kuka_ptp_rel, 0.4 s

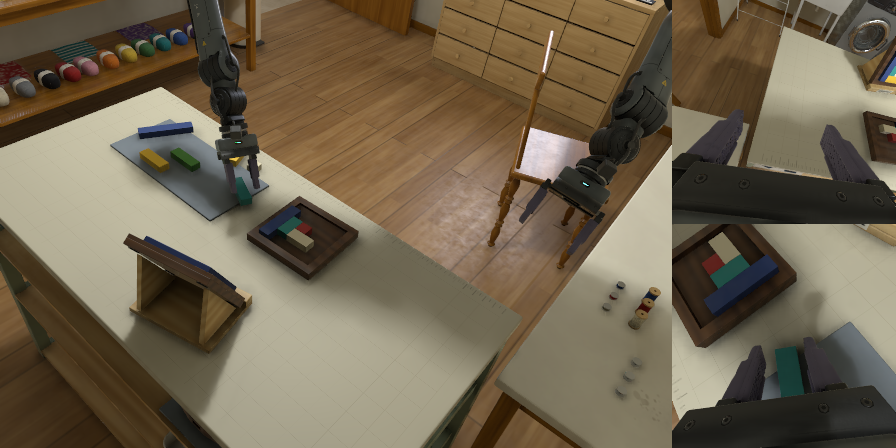R joints -5 56 -61 91 1 -7 -144, 283 -275 58, 44 39 -81, 67 -75 0, 47. L joints -43 67 -1 108 -8 1 -120, 387 403 251, 68 -36 -64, -36 -92 13, 94. Torso joints 786. Base. Camera 1255 179 939, -72 -16 -68, -30 95 10

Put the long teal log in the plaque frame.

R: PTP_REL {A1 0.79, A2 -2.84, A3 -0.55, A4 -4.73, A5 0.04, A6 2.03, A7 -0.93}
L: PTP_REL {A1 0.08, A2 -0.03, A3 -0.06, A4 -0.01, A5 -0.01, A6 -0.01, A7 -0.01}
